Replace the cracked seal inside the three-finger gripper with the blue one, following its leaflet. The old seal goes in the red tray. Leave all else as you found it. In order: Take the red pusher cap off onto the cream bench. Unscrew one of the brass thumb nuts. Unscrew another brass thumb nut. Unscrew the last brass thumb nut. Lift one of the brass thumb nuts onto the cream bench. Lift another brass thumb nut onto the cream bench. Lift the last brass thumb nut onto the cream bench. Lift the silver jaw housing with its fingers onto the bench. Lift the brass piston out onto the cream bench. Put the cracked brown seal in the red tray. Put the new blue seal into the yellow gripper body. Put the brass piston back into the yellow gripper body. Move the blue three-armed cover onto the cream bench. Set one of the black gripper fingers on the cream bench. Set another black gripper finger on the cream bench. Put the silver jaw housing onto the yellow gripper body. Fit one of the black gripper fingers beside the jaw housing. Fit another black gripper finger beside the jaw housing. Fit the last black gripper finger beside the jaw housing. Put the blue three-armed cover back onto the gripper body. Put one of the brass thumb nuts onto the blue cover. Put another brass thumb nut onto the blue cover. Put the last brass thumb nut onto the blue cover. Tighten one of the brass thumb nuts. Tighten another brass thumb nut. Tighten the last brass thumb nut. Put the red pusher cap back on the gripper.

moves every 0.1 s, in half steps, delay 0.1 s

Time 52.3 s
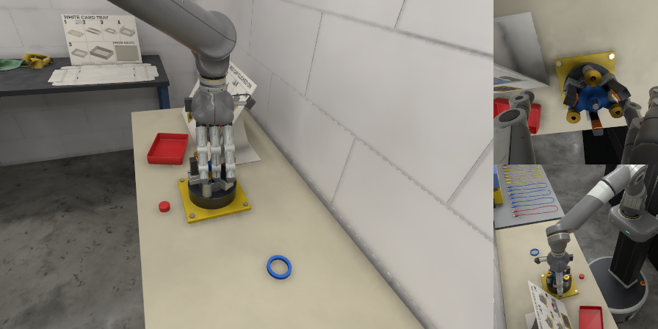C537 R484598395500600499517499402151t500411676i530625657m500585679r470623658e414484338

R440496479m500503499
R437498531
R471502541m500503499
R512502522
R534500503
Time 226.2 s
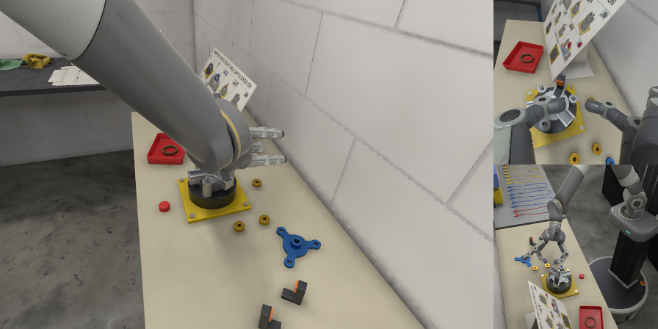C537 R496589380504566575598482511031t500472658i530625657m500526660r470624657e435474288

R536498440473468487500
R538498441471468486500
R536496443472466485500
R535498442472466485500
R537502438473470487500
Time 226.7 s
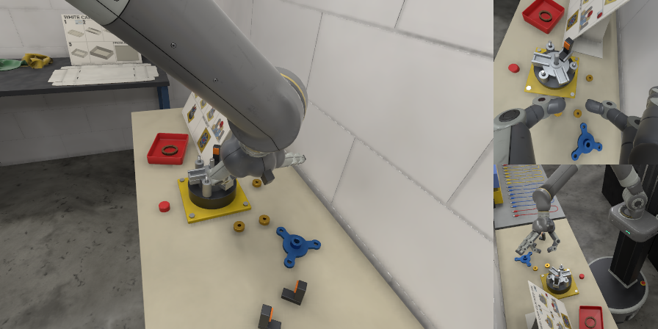C537 R506588363494583555585476546032t500471658i530625657m500526660r470624657e436475291

R537508438474470488500
R535516437477472488500
R536522435477474488500
R535526434479474489500
R536526433479476489500
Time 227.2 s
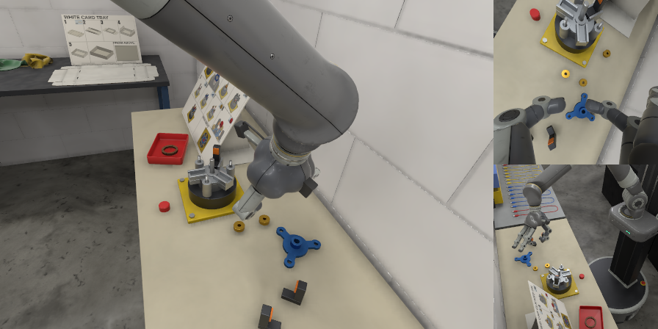C537 R516593344493594533567480571032t500471658i530625657m500526660r470624657e441479292

R536526433479476489500
R536526433480476487500
R536526435480476487500
R535528434479476489500
R534530439480478490500
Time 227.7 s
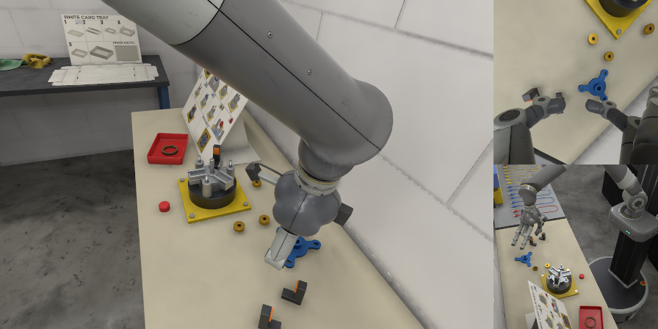C537 R526601325498599513546489588032t500471658i530625657m500526660r470624657e446483292

R530534446485482490500
R520538461490490494500
R511538479495496497500
R507522493
R501506498
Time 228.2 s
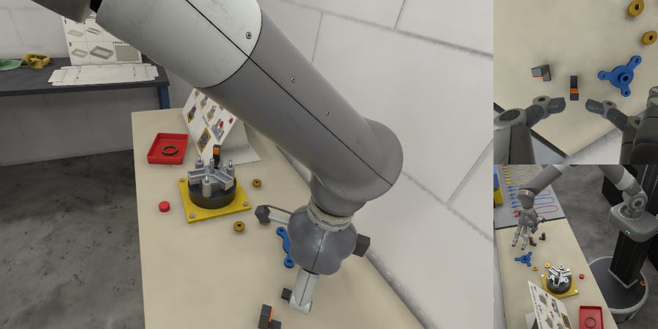C537 R532610315501600505538495593032t500471658i530625657m500526660r470624657e450487292

hold
hold
R502516501
R502530501498502499500t500501500
R502534501
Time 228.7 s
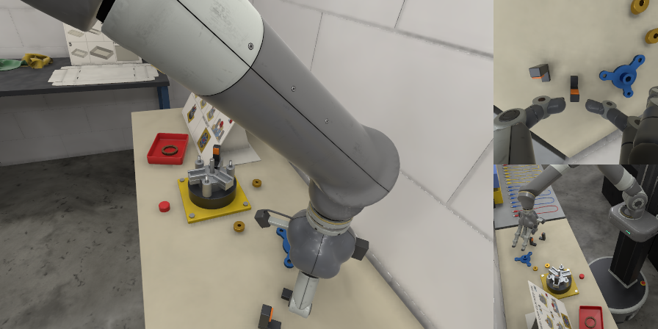C537 R532613315502600505538495592032t500471658i530625657m500526660r470624657e452488293

R501532503
R500526500
R500518500
R500508500
hold
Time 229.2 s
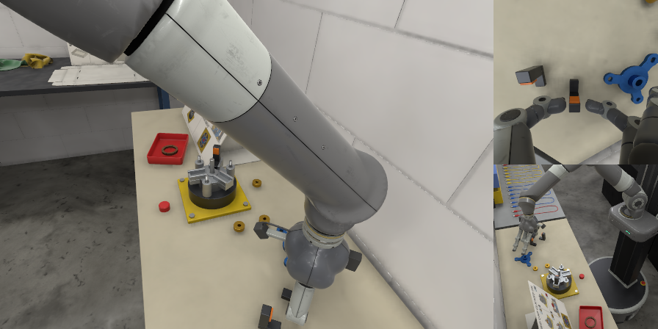C537 R532619316502600504538495592031t500472658i530625657m500526660r470624657e454491293

R500500500
Rt500504500m500495500
hold
Rt500504500m500495500
Rt500503500m500495500
Rt500503500m500495500
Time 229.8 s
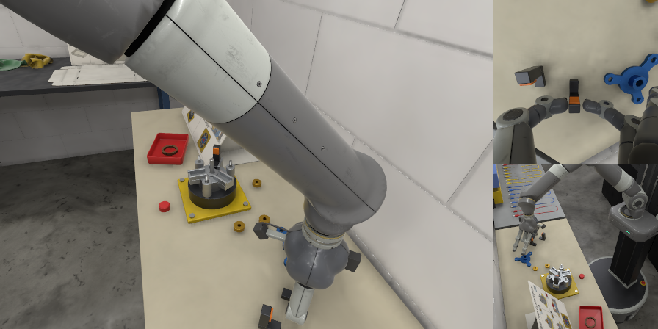C537 R532619316502600504538495592021t500476658i530625657m500521660r470624657e454491293

Rt500503500m500495500
Rt500504500m500495500
Rt500499500m500495500
Rt500502498i500498502m500495497r500498502
Rt500506496i500494505m500489493r500493506
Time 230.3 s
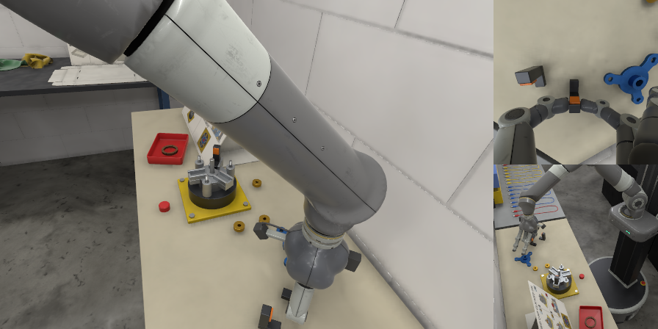C537 R532619316502600504538495592015t500477658i530624657m500515660r470624657e454491293

Rt500511494i500493506m500485490
Rt500510495i500492506m500486492r500492506
Rt500511495i500492506m500485492r500492506
Ri500492506r500492506
Ri500492505r500492505
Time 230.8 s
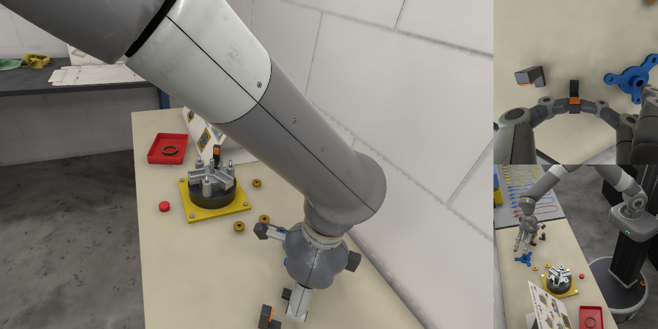C537 R532619316502600504538495592012t500480657i530613666m500515659r470612667e454491293

R500492500i500492505m500484492r500492505
R500478500i500492505r500492505
R499460502i500492505r500492505
R496444507500502500500
R487440520502504501500
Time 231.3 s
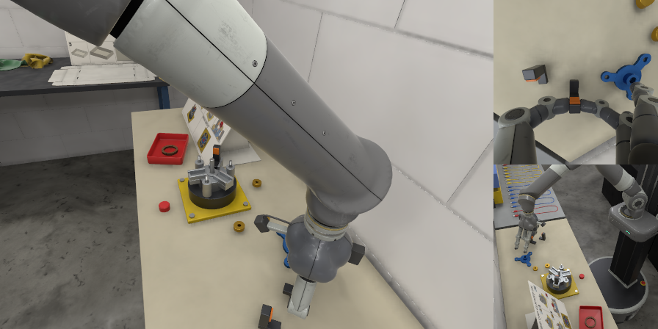C537 R532611316502600505539495592012t500480657i530601674m500515659r470601674e451487293

R475448539502506501500
R467456555499508502500
R462458564499508502500
R460458567500508500500
R461458565500510500500
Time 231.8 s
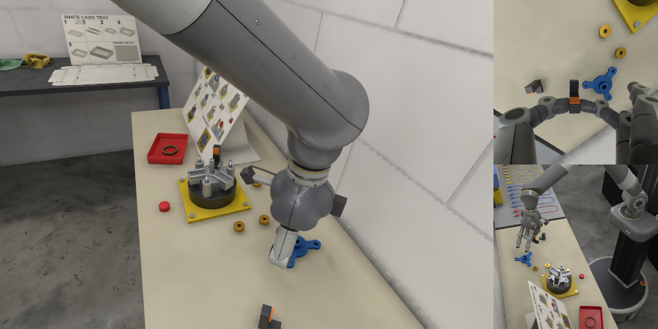C537 R523598331503600505546494589012t500480657i530600675m500515659r470599675e441480298

R460460567499510502500
R460462567501510503500
R459466569502510501500
R456474569500508500500
R457484572499508502500
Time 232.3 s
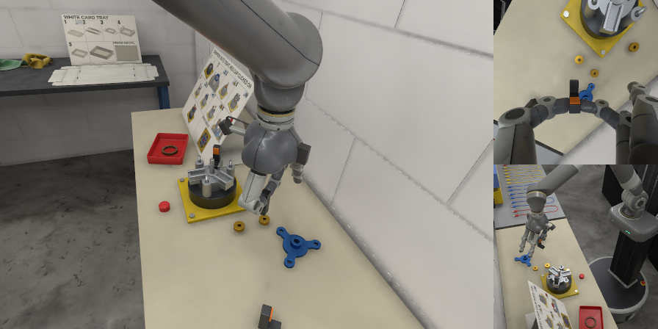C537 R511589350503600505554495584012t500480657i530600675m500515659r470599675e432476305

R456492574501508503500
R456496574502508501500
R454496575500510500500
R456496574500508500500
R459500569502508501500
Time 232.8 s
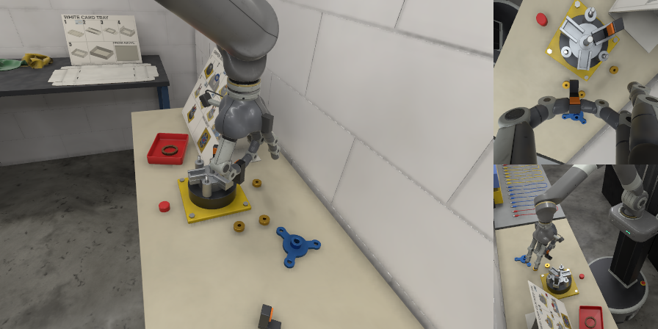C537 R499588371502600504561495579012t500480657i530600675m500515659r470599675e428476313

R467508555502506501500
R476520537500504500500
R487528520
R496528507
R499520502503500499500
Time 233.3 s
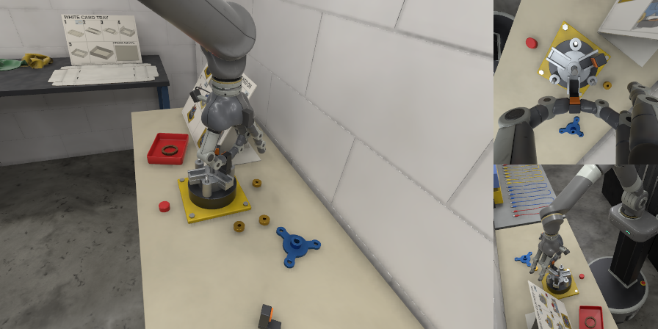C537 R493593381502600504564495577012t500480657i530600675m500515659r470599675e428478318

hold
hold
hold
hold
R498500499
R498502499500502500500
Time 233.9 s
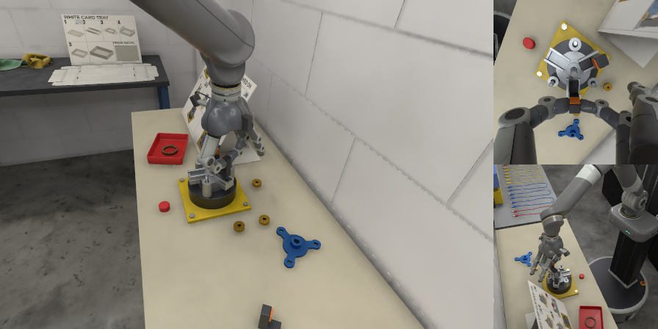C537 R493595381503600505564494577012t500480657i530600675m500515659r470599675e428478318

R498504499
R499506497
R499508497
R500510500
R500510500
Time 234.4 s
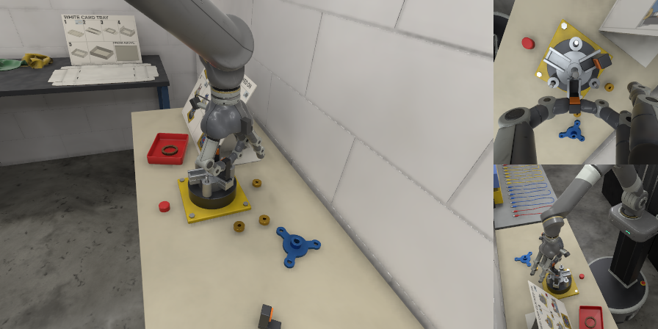C537 R493597380503600505565494576012t500480657i530600675m500515659r470599675e428479318

R500510500
R500500500
hold
R500500500
hold
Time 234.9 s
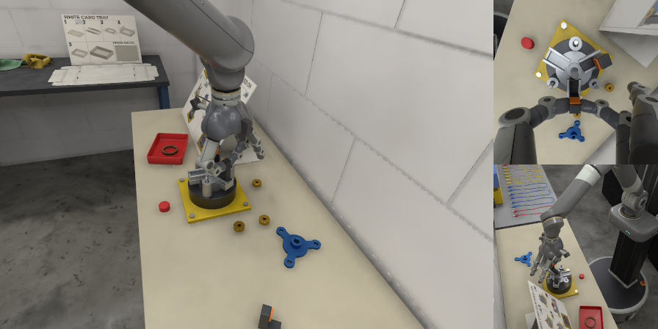C537 R493597380503600505565494576012t500480657i530600675m500515660r470599675e428479318

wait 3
R498498499
R498496499501502498500
hold
R500498500501500498500
R500502500
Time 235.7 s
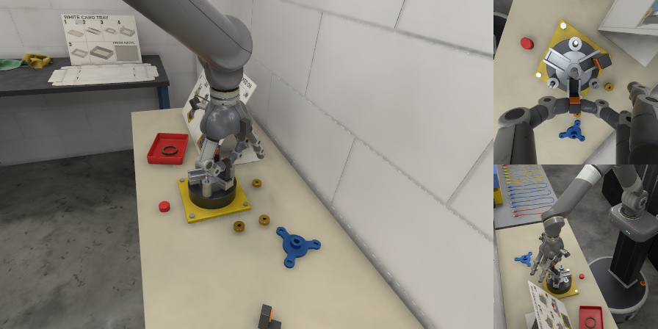C537 R493596380504600506565493575012t500480657i530600675m500515660r470599675e428478318

R500504500
R500504500
R500506500
R500506500
R500506500
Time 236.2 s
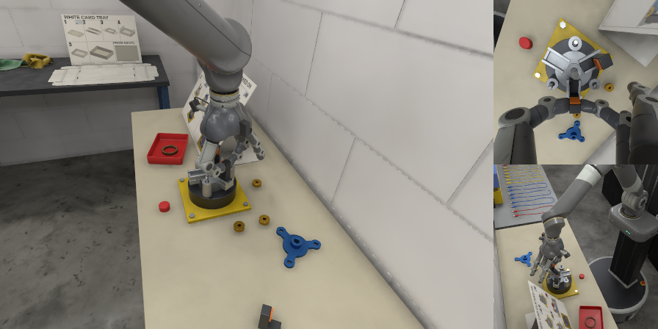C537 R493598380504600506565493576012t500480657i530600675m500515660r470599675e428479318

R500506500
R498506499
hold
hold
hold
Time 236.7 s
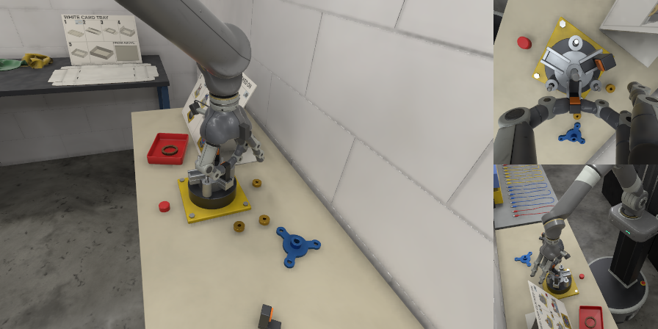C537 R493599380504600506565493575013t500479657i530600675m500515660r470599675e429479319

Rt500507497m500487493
Rt500502499m500495498
Rt500499500m500501500
R500500500t500498500m500502500
Rt500497500m500503500
Rt500496500m500503500
Rt500492500i500512493m500509500r500512492
Rt500495500i500518488m500507500r500518488
Ri500518488r500519487
Rt500500501i500513490m500502500r500514490
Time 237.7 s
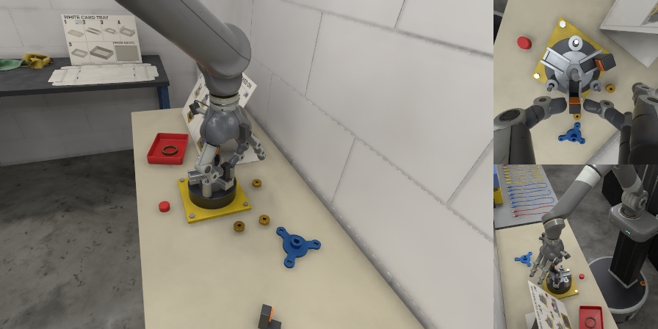C537 R493599380504600506565493576030t500472657i530613667m500525660r470612667e429479319

Ri500508493r500508493
Ri500505495r500505496
hold
hold
R500488500
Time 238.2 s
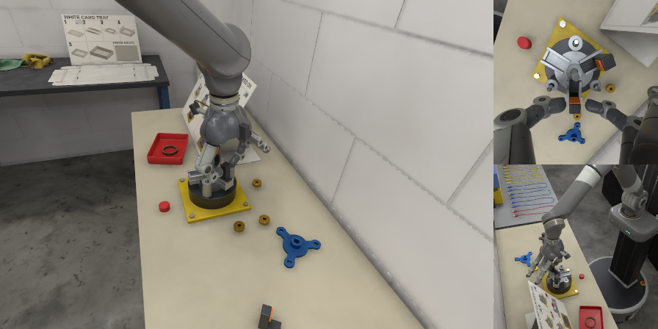C537 R493599380504600506565493576031t500472658i530624657m500526660r470624657e429479319

R501474498500502500500
R503462492500508500500i500501500
R504460483500516500500
R509472468499532502500
R514486452499548502500
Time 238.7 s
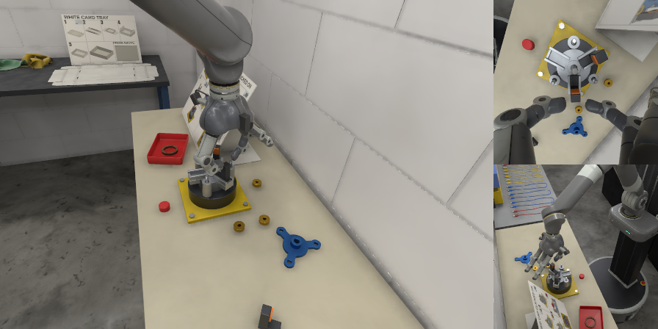C537 R493591378505600506572493569031t500472658i530625656m500526660r470624657e425476316

R518494442499558502500
R516496437499564502500
R516494437499564502500
R518494438499564502500
R519496436497564501500
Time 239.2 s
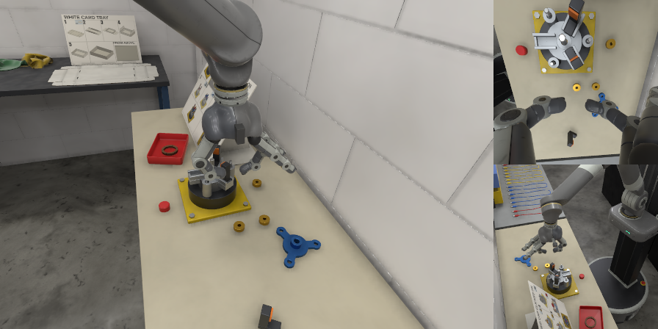C537 R498589361505600502598494516031t500472658i530625657m500526660r470624657e422473312

R517496435497564501500
R516496437498564499500
R519498436498564499500
R519506436499564502500
R518514438499562502500
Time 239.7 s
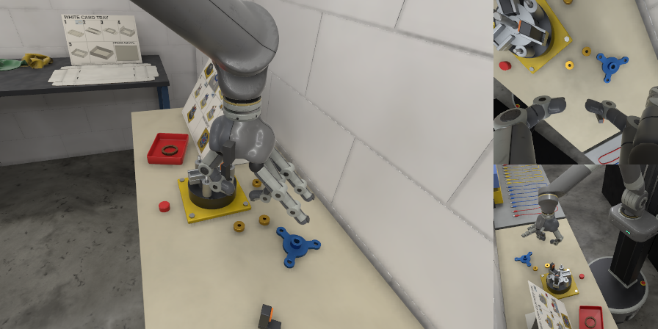C537 R503589343505600498589495454031t500472658i530625657m500526660r470624657e421472311

R518520438498562499500
R518522438498562499500
R518522438500562500500
R518524438500562500500
R518524438500562500500
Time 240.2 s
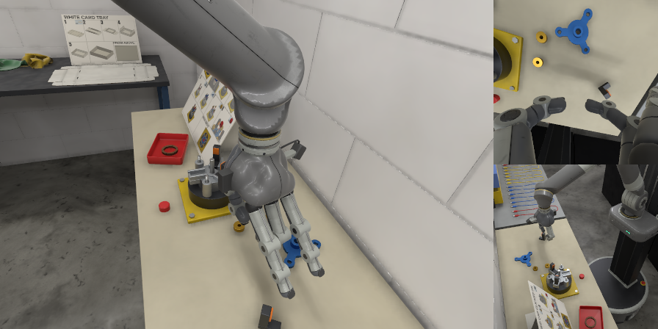C537 R508594325502600496546495411031t500472658i530625657m500526660r470624657e425474312

R518522438500562500500
R518522438498562499500
R517524440498560499500
R514530448500550500500
R511534460500538500500
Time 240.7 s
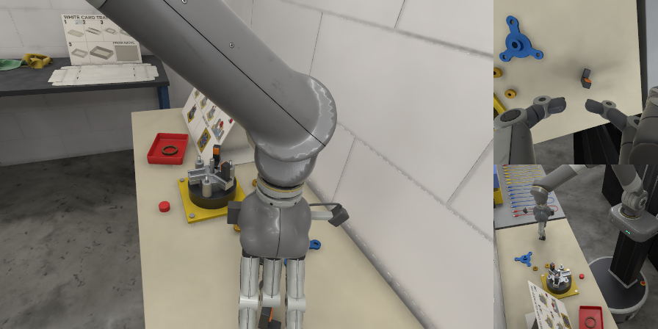C537 R513601308499600495488495401031t500472658i530625657m500526660r470624657e432479313

R506538475498522499500
R502536489498508499500
R499522497
R500506500500500500500
hold
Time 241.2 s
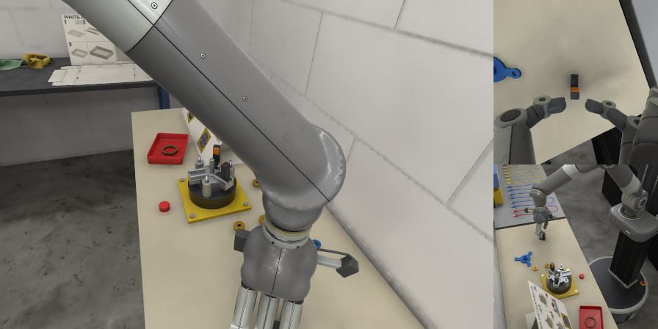C537 R514610303498600495473495404031t500472658i530625657m500526660r470624657e436482315

hold
R499516497
R500530496500502500500
R501534498
R500534500
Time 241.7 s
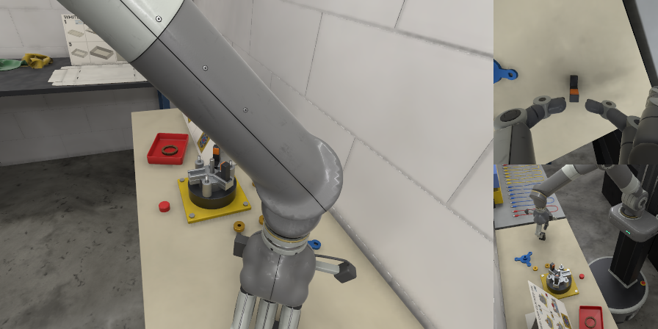C537 R514614303498600495472495404031t500472658i530625657m500526660r470624657e439485316

R498526499
R499518497499502497500
hold
R499502502500500500500
hold
